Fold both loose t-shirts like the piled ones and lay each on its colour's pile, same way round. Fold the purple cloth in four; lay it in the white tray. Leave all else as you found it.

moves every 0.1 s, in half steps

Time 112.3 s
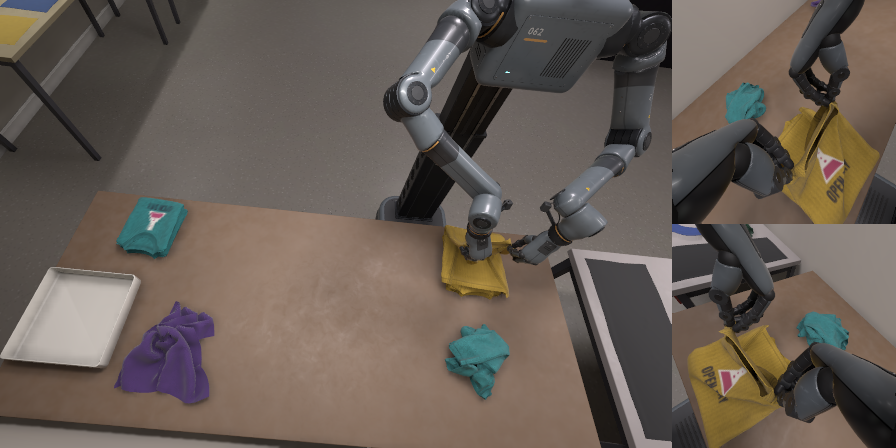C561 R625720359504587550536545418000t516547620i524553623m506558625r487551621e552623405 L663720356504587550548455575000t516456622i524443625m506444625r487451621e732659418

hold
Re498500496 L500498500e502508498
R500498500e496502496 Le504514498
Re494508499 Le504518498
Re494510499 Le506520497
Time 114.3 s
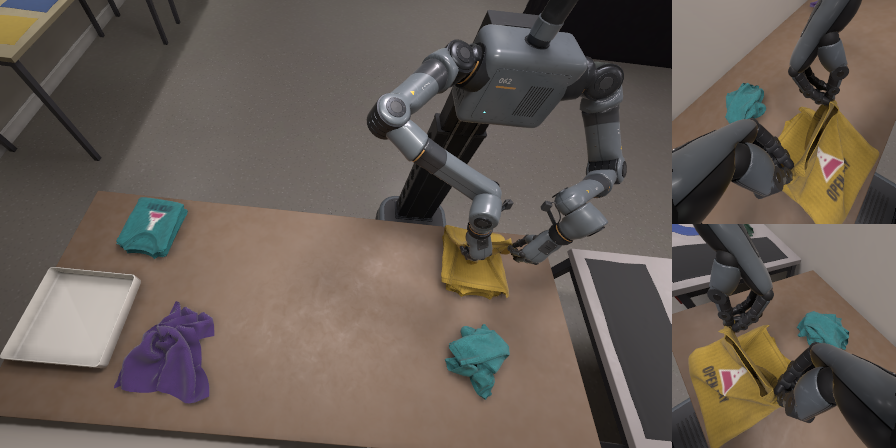C561 R625720359504586550536545419000t516547620i524553623m506558625r487551621e545639407 L663720356504587550549455575000t516456622i524443625m506444625r487451621e737687412

Re498514502 Le499518492
Re498510502 L500500500e499514494
Re498508502 L500502500e501512494
R500502500 Le500508496
hold
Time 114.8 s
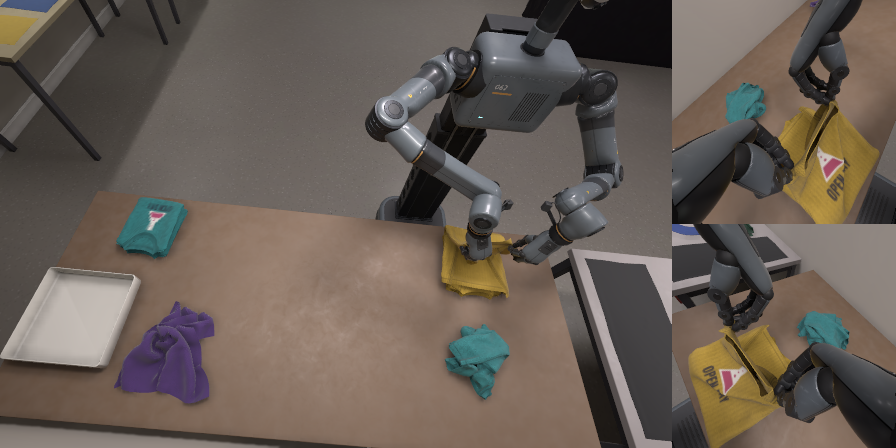C561 R625720359504586550536546419000t516547620i524553623m506558625r487551621e544642408 L663720356504587550548455575000t516456622i524443625m506444625r487451621e737690410

hold
hold
R500502500 L498502500
R497510494 L495508493502500500500
R492522485502500500500 L492516485504500498500
R485534474506502501500 L487526476506500499500
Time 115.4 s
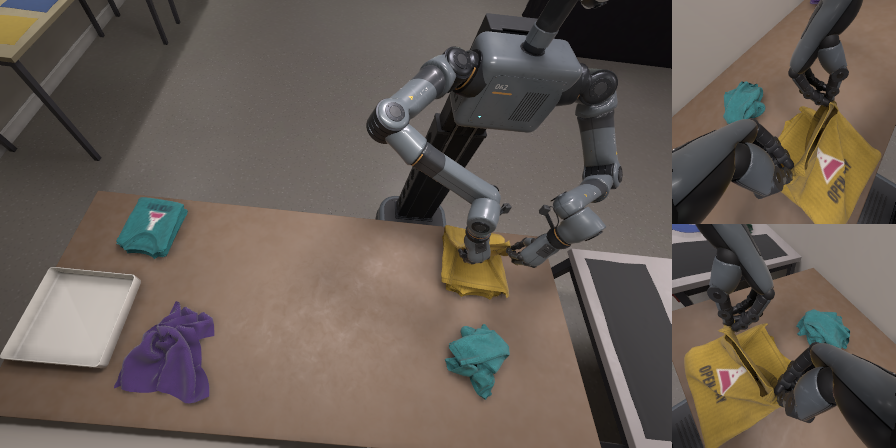C561 R624723357504586551536547419000t516547620i524553623m506558625r487551621e545643407 L661722354504586551548453574000t516456622i524443625m506444625r487451621e735690409

R482542466506502499500 L481532472506500501500
R482546466506500499500 L479534469506500501500
R483548470506500501500 L481536472506500499500
R485546472506500501500 L485536476506500499500
R487544474506500501500 L486534480506500501500
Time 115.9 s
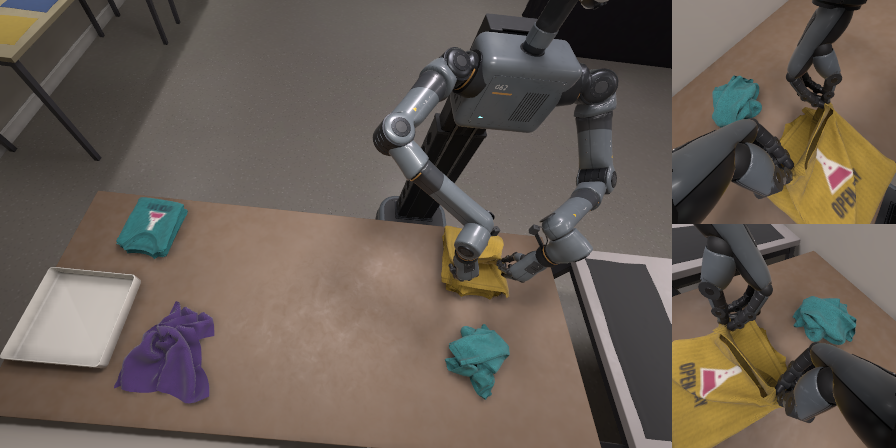C561 R620735349505582556536551422000t516547620i524553623m506558625r487551621e550650403 L657731347505582557548448571000t516456622i524443625m506444625r487451621e727690404

R488546480504500500500 L490536483504500500500
R490548483502500500500 L491538487502500500500
R492552485 L489540489
R493554487e521524492 L491542489500500500500
R493550489 L493540491
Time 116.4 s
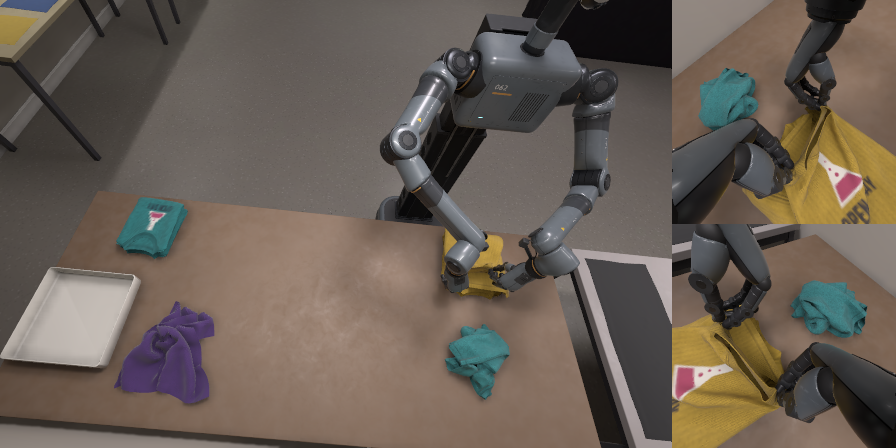C561 R618749344505581559536553424000t516547620i524553623m506558625r487551621e556658400 L654742343505581559548446569000t516456622i524443625m506444625r487451621e721690402

R493542489 L495536491
R497530492 L497524492
R501518492 L501514494
R513508493 L511504493
R523504495 L523500493
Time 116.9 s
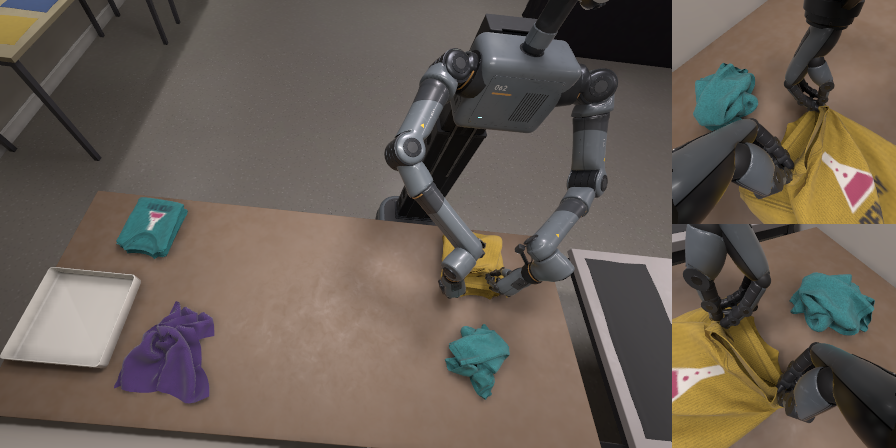C561 R618755342505581559536553423000t516547620i524553623m506558625r487551621e561662399 L655747341505581559548447570000t516456622i524443625m506444625r487451621e719691401

R535500494 L533500492
R541500493 L539502493
R543500493 L541500493
R541502497 L541500495
R536502498 L537500496
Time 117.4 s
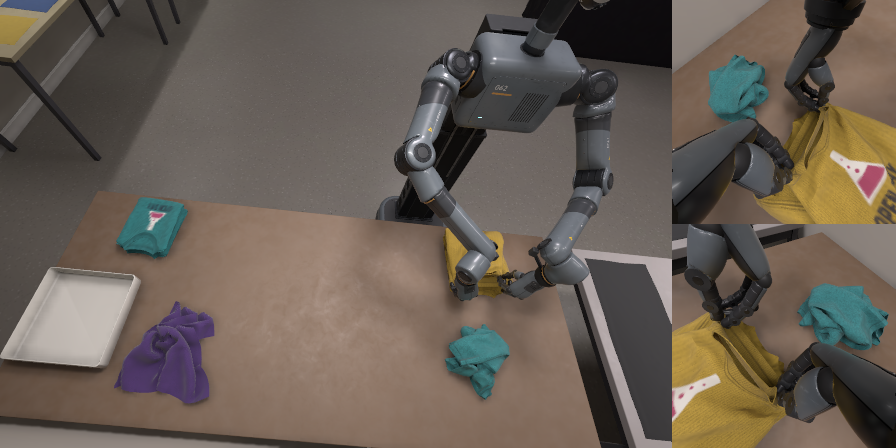C561 R628755340505581558536553423000t516547620i524553623m506558625r487551621e567664396 L664747339505581559548447570000t516456622i524443625m506444625r487451621e724690403

R534502500 L534500498
R534502500e523498493 L532498498
R534502500 L534500498
R530502502 L529500497
R520502502 L520500498
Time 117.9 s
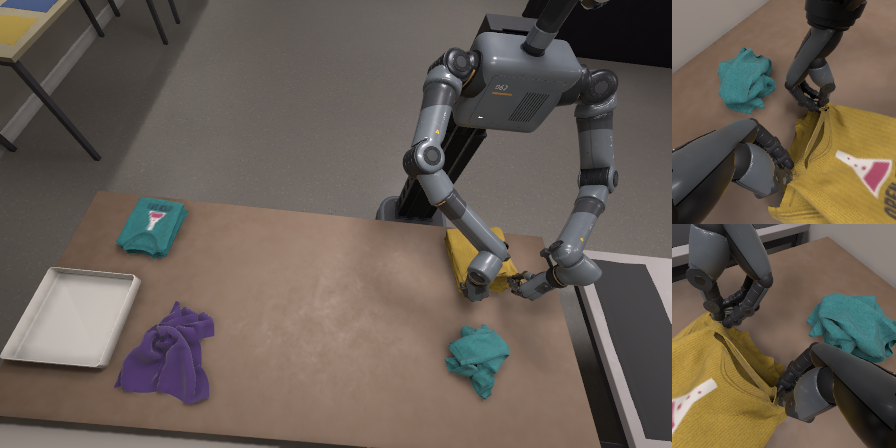C561 R637755340504581558536553423000t516547620i524553623m506558625r487551621e574664394 L674747338505581559548447570000t516456622i524443625m506444625r487451621e729690404

hold
L502500500
hold
R500502500
hold
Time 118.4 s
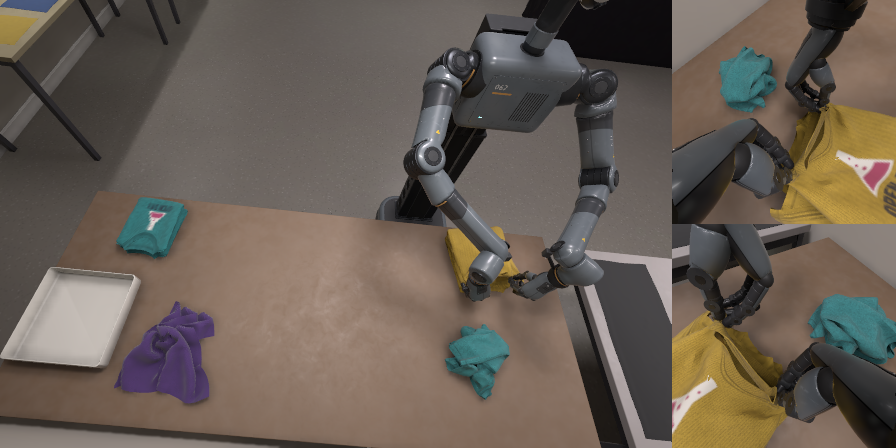C561 R638755340505581558536553423000t516547620i524553623m506558625r487551621e574664394 L674747338505581559548447570000t516456622i524443625m506444625r487451621e729689404

hold
R500488502 L500498500
R500474502 L500494500
R502462502 L504490502
R504458504 L507490505
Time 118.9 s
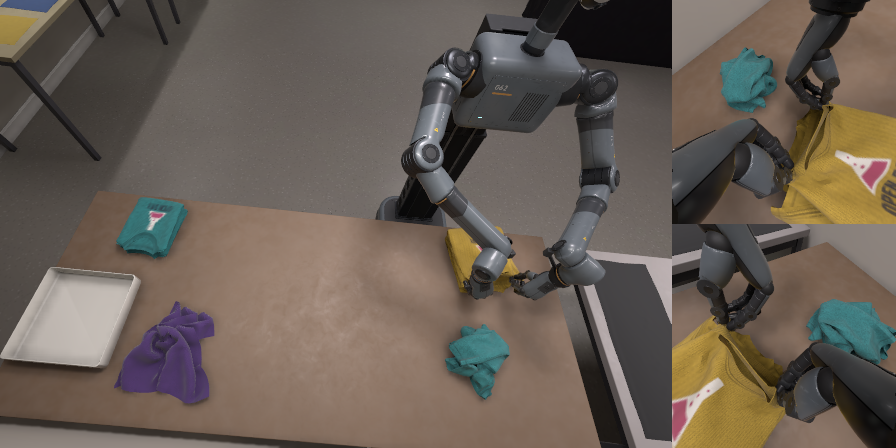C561 R638750341504581558536553423000t516547620i524553623m506558625r487551621e572662394 L675746339505581559548447570000t516456622i524443625m506444625r487451621e730689405

R510464503500496500500 L513492508500496500500
R517478506500492500500 L521494511500490500500
R535488508500486500500 L539498515500486500500
R551492508500484500500 L554498520500486500500
R561494511500484500500e548496484 L563498526500484500500
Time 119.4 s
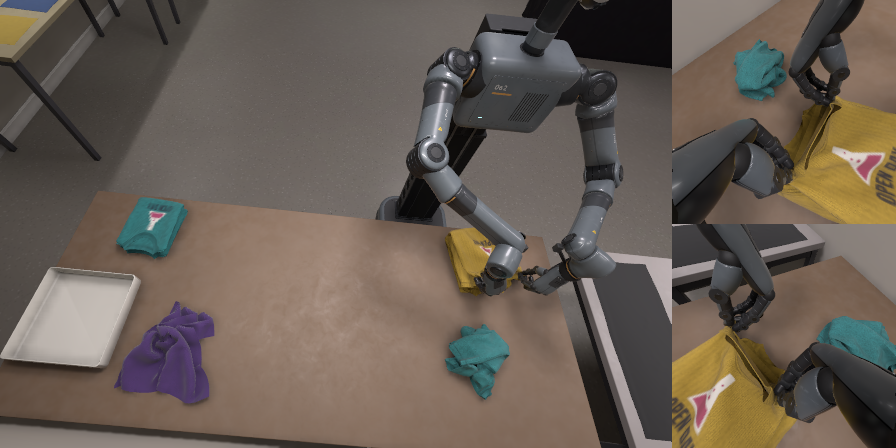C561 R647745342499581558544553427000t516547620i524553623m506558625r487551621e575660392 L684744343499581558541447574000t516456622i524443625m506444625r487451621e737690410

R563496515500484500500e548498487 L563500532502484500500
R558498521500488500500 L556504537502490500500
R551502526 L548510538500494498500
R539506527 L536518534
R526508521 L523526527
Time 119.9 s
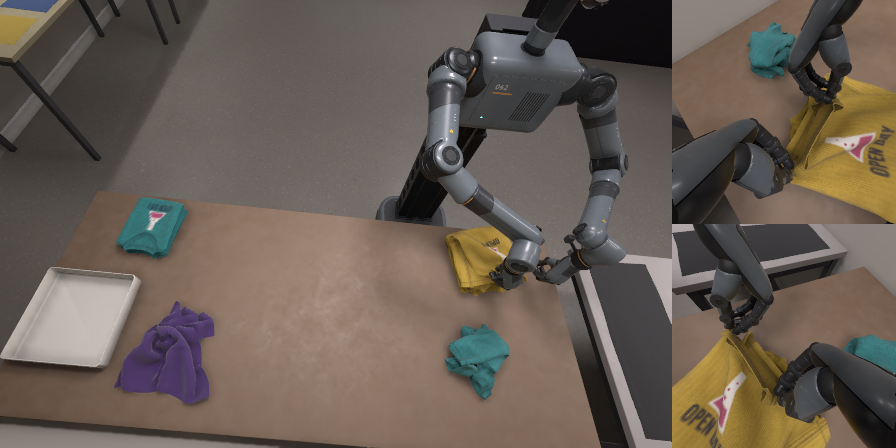C561 R660745348494581558548553430000t516547620i524553623m506558625r487551621e584661391 L697747352495581558535447577000t516456622i524443625m506444625r487451621e748691422

R513508512 L510542515
R504508500 L501550506
R498508496 L496538500502502500500
R496504496500502500500 L492520497500504500500
R495502495500506500500 L490508497500506500500
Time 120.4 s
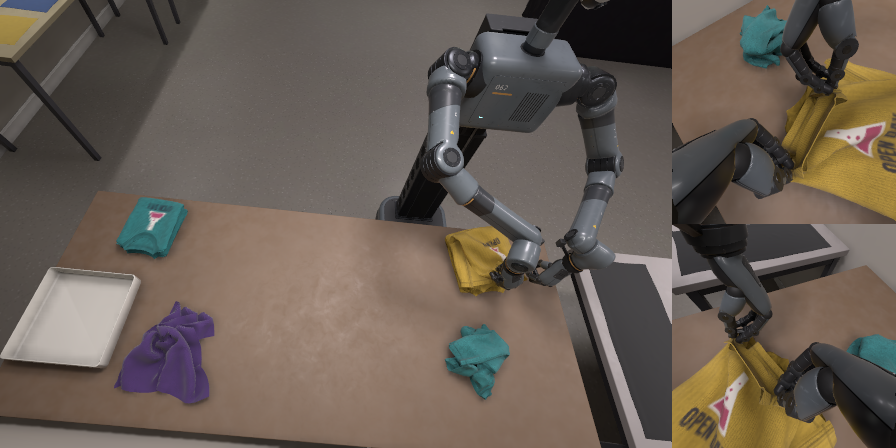C561 R661747348495581558548553430000t516547620i524553623m506558625r487551621e585662391 L697756353495581559536446576000t516456622i524443625m506444625r487451621e747693424

R489500495500508500500 L488502497500506500500
R485500494500508500500 L483500492498508500500
R481500492500508500500 L479500488498508500500
R475502489500508500500 L476500483500508500500
R471502489500508500500 L472500483500508500500
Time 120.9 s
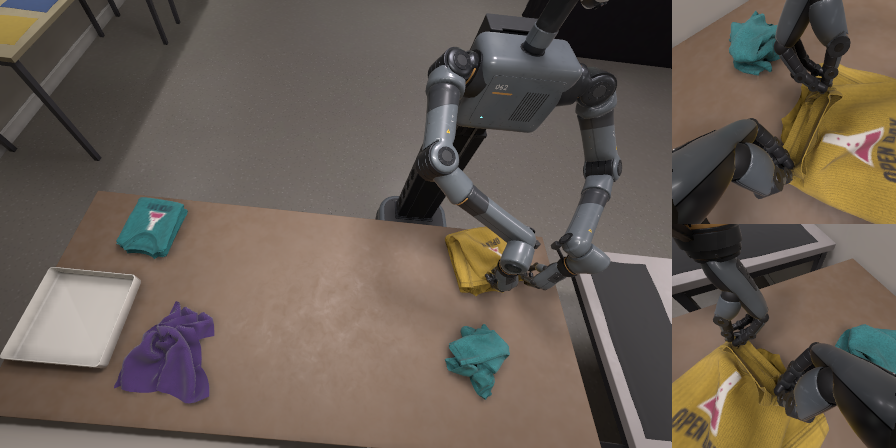C561 R657747346499581558542553427000t516547620i524553623m506558625r487551621e582662391 L692757350500581559541446574000t516456622i524443625m506444625r487451621e743693419

R469500488500508500500 L468500480500508500500
R467500488500506498500 L464500478500508500500
R461500485500506500500e477492503 L461500475500508500500
R459500485500508500500e480490500 L461498473498506500500
R465498486500506500500 L466500478498506500500
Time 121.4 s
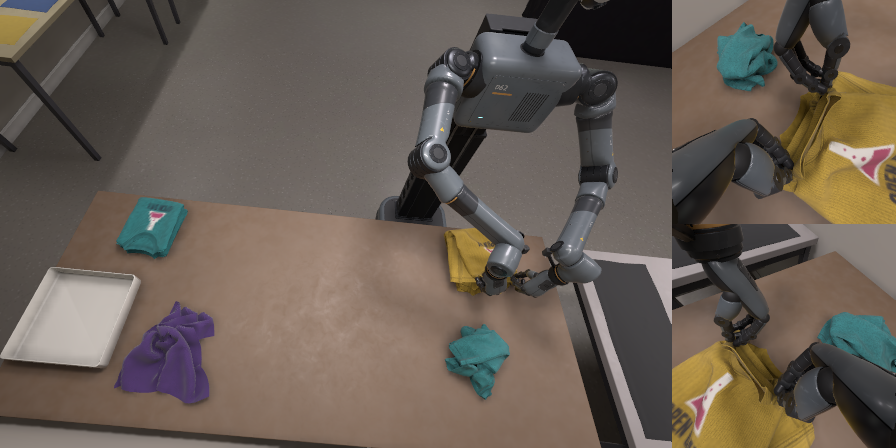C561 R646747342504581558537553424000t516547620i524553623m506558625r487551621e576660392 L682756343504581559547446570000t516456622i524443625m506444625r487451621e735693411

R475500491500504500500 L476500485
R486500496 L487500492
hold
hold
hold
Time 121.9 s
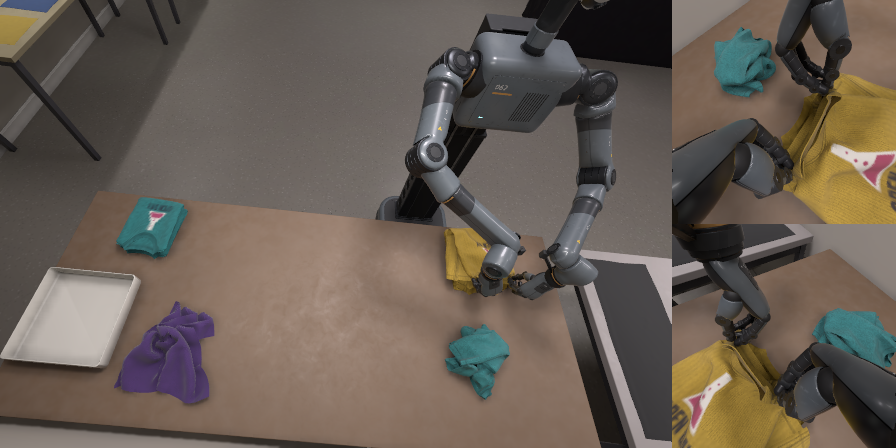C561 R644747342505581558536553423000t516547620i524553623m506558625r487551621e574660393 L680756342505581558548447570000t516456622i524443625m506444625r487451621e732692409

hold
hold
R493492505496500500500 L496484504496500502500
R488482513492500501500 L493466509492500501500
R483468522488500501500 L490444515488500501500
R480458530486500500500 L486430518486500500500
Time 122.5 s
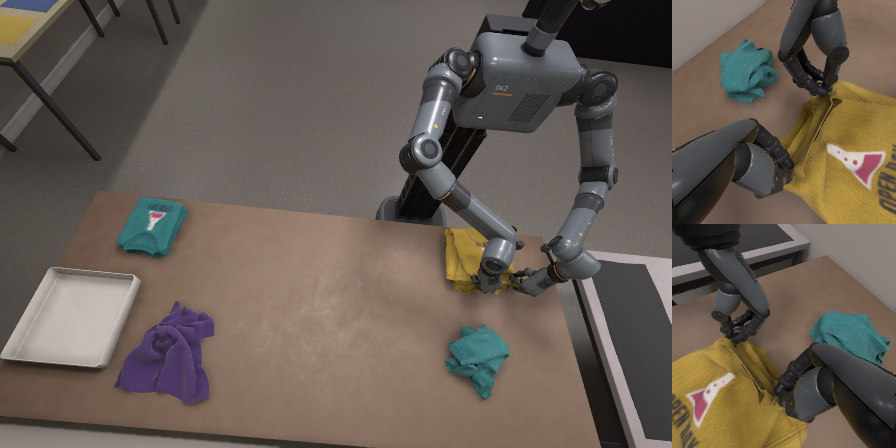C561 R642744344504584554536549420000t516547620i524553623m506558625r487551621e568657394 L678750343504584554548451573000t516456622i524443625m506444625r487451621e735693411

R478452530484500502500 L486424518484500500500e534490516
R481450526484500502500 L488424517482500502500
R488448521484500500500 L490424515482500502500
R490444519482500500500 L490424513484500502500
R490438517482500502500 L492424513484500502500
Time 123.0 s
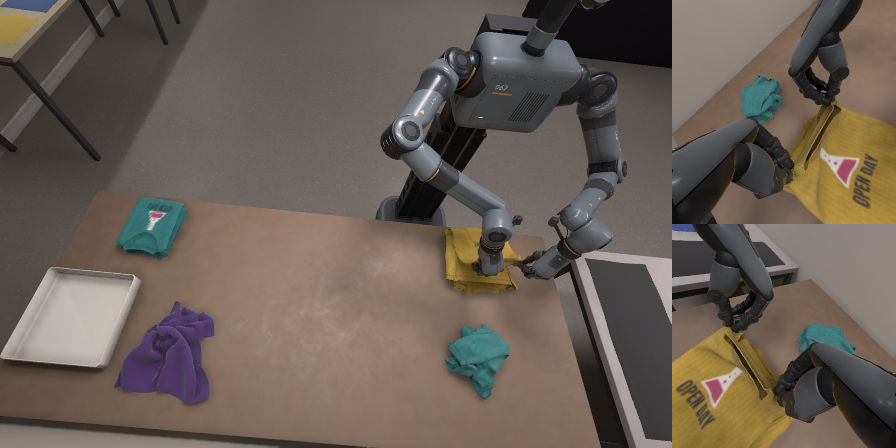C561 R638730350503592538535535413000t516547620i524553623m506558625r487551621e554649400 L675730347503592539549465580000t516456622i524443625m506444625r487451621e743690416

R490434517484500502500e470458517 L494424515482500500500
R492428515484500502500e472460519 L494422515482500500500
R494422513482500502500e471464521 L494422513482500502500
R496422514482500502500e476462519 L494424513482500502500
R494420513482500502500 L494426513484500500500
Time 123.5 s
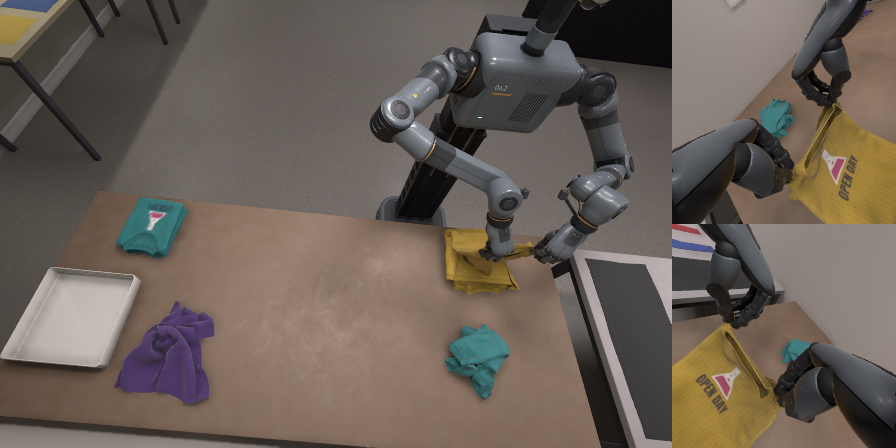C561 R635711353502598522534520408000t516547620i524553623m506558625r487551621e546639406 L673709350501598522549480585000t516456622i524443625m506444625r487451621e748688417

R495416511482498502500 L495422509482500500500
R495420511482498502500 L495424511482500502500
R495418509482500502500 L495424511482502502500
R495418507482500502500 L495424507482500500500
R495422505484500502500e488462521 L493424505482500500500
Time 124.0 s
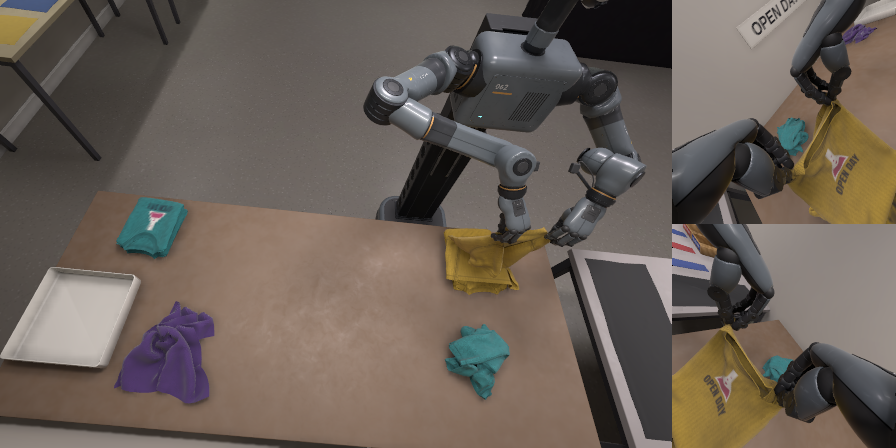C561 R634689355500600504534504406000t516547620i524553623m506558625r487551621e541630412 L671689352501600505549496587000t516456622i524443625m506444625r487451621e750683415

R494422503482500502500 L494424503482500502500
R492424501482500502500 L492428501482500502500
R492424499482500502500 L492426499482500502500
R492426497482500502500 L493426495482500502500
R493426495482500502500 L493426493482500500500
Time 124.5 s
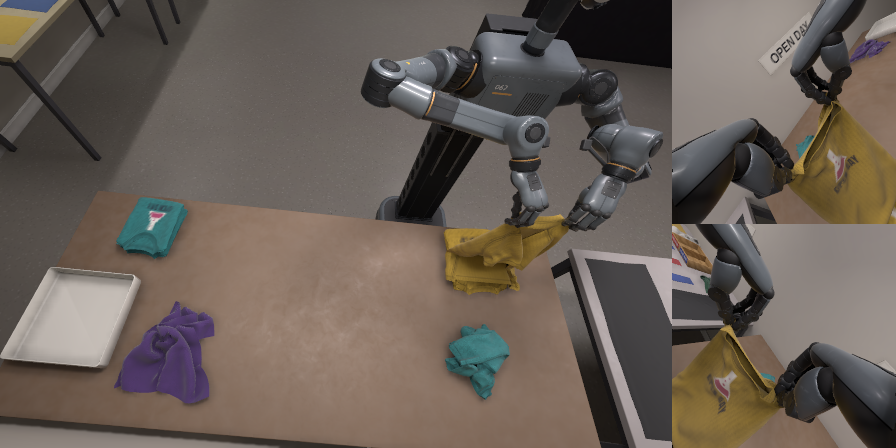C561 R632670355499599488534489407000t516547620i524553623m506558625r487551621e538622417 L669670351499599489549510586000t516456622i524443625m506444625r487451621e748678408

R491426491482500500500e493472521 L493426491480500500500
R491426489482500502500 L491426489480500502500
R491426487480500502500 L491426487482500502500
R492426485480500502500 L492428483482500502500
R490426483482500502500 L490428481480500502500
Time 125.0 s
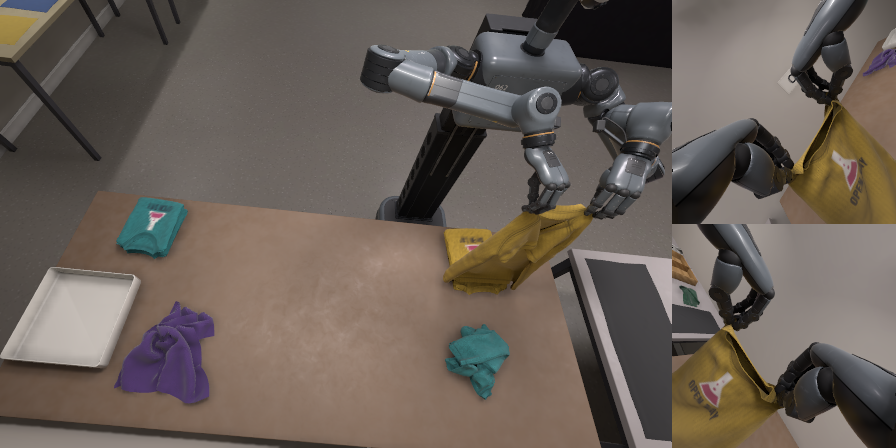C561 R630648350497595469535472411000t516547620i524553623m506558625r487551621e537616422 L667648347498595470549527583000t516456622i524443625m506444625r487451621e745670400

R490428481482500502500 L490430481480500502500
R492440483484500500500 L492442485484500502500
R495458489488500501500 L495458489490500501500
R499478494 L499478494494500499500
R500492498
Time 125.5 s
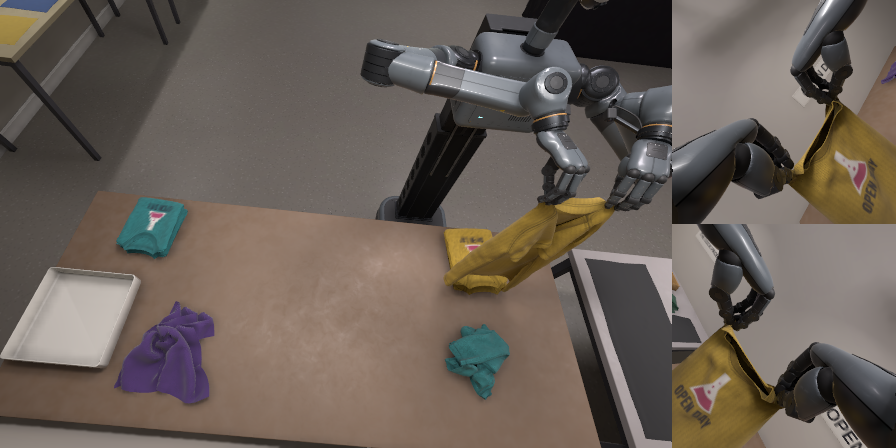C561 R628634346496591458535462415000t516547620i524553623m506558625r487551621e537613423 L665634343497591458549538579000t516456622i524443625m506444625r487451621e742663395

hold
hold
L500500500
hold
hold
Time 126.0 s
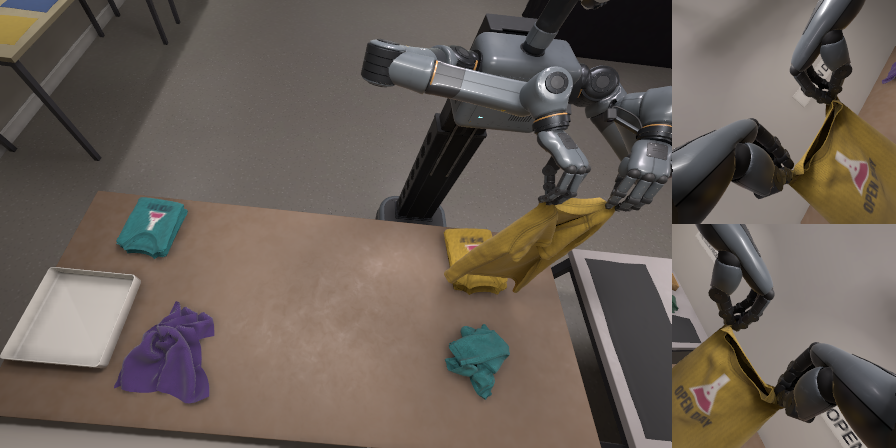C561 R628634346496591458535462415000t516547620i524553623m506558625r487551621e537613423 L665634343497591458549538579000t516456622i524443625m506444625r487451621e742663395

hold
hold
hold
hold
hold
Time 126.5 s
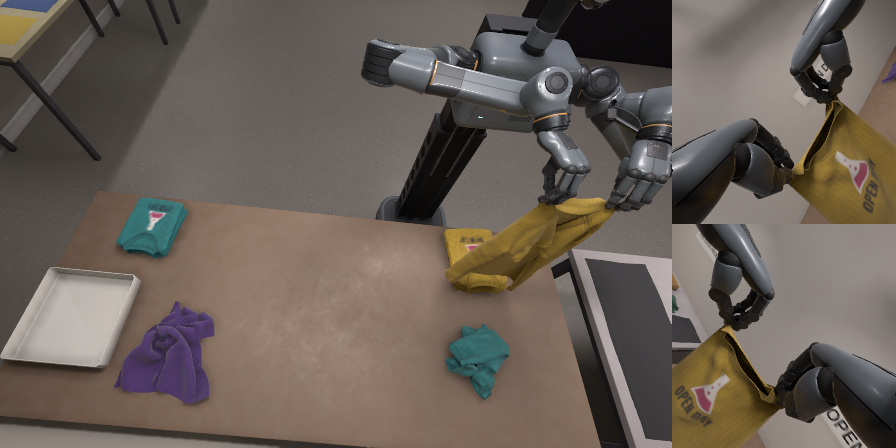C561 R628634346496591458535462415000t516547620i524553623m506558625r487551621e537613423 L665634343497591458549538579000t516456622i524443625m506444625r487451621e742663395

hold
hold
hold
hold
hold
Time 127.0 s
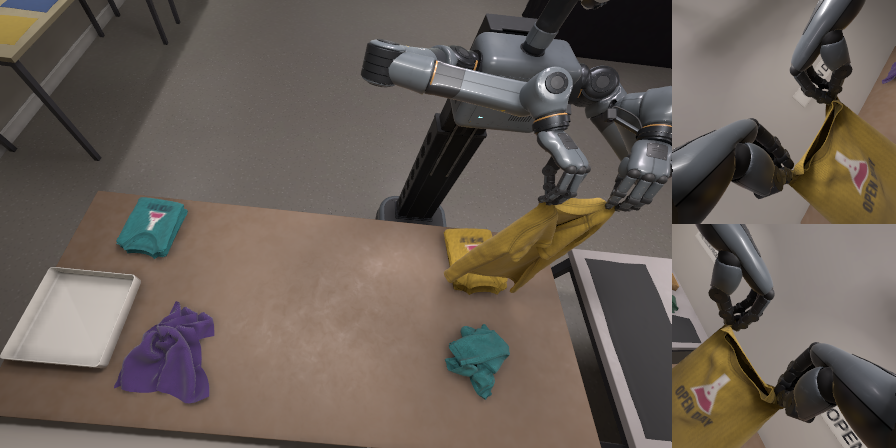C561 R628634346496591458535462415000t516547620i524553623m506558625r487551621e537613423 L665634343497591458549538579000t516456622i524443625m506444625r487451621e742663395

hold
hold
hold
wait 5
B500500496
B501500488
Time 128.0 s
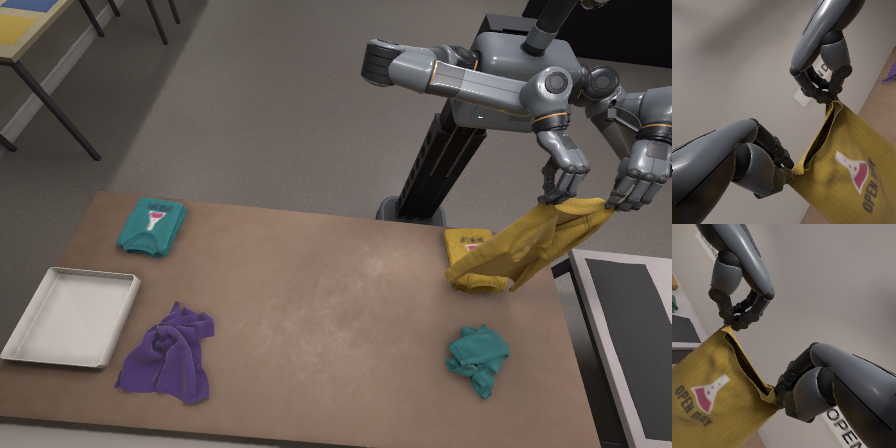C561 R627634346496591458535462414000t516547620i524553623m506558625r487551621e537613423 L664634343497591458549538578000t516456622i524443625m506444625r487451621e742663395

B501500479
R496500500 B501500471
B502500464
L496498502 B502500457
B503500450
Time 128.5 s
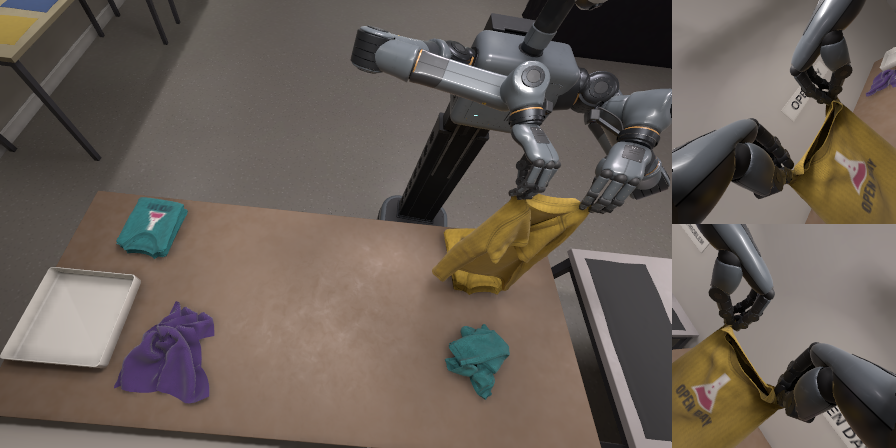C561 R610634349490591459523462411000t516547620i524553623m506558625r487551621e531614436 L646634341491591459559538571000t516456622i524443625m506444625r487451621e732663384

R498498502 B503500444
L498500502500502500500 B503500439
R498500502 B503500433
B504500429
B504500424
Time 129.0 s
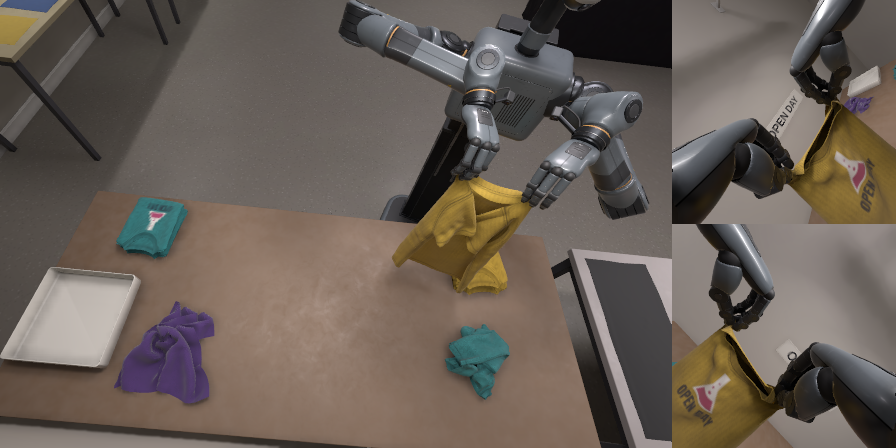C561 R580634361481591462501462408000t516547620i524553623m506558625r487551621e525614463 L613634345481591462575538555000t516456622i524443625m506444625r487451621e708663366

B504500421
B504500418
R500498502 B505500416
L500498502 B505500415
B505500414
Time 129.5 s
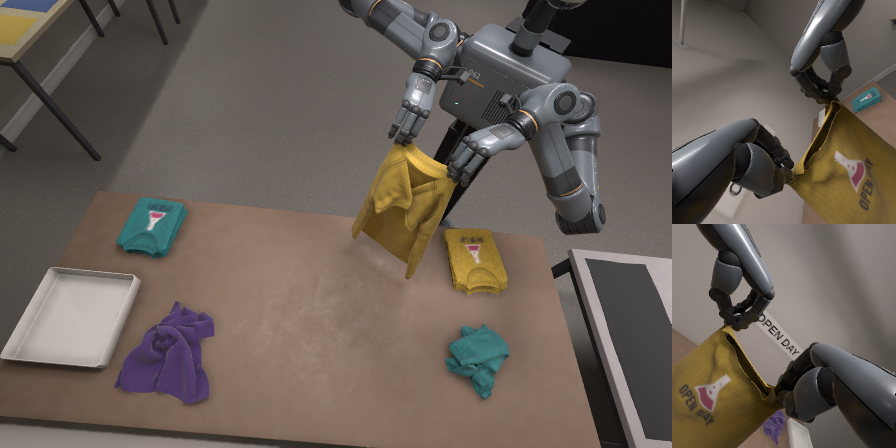C561 R547634386470591470473462412000t516547620i524553623m506558625r487551621e525614500 L574634360471591470588538530000t517456622i524443625m506444625r487451621e671663352

B504500415
B504500415
B504500418
B505500420
B504500424
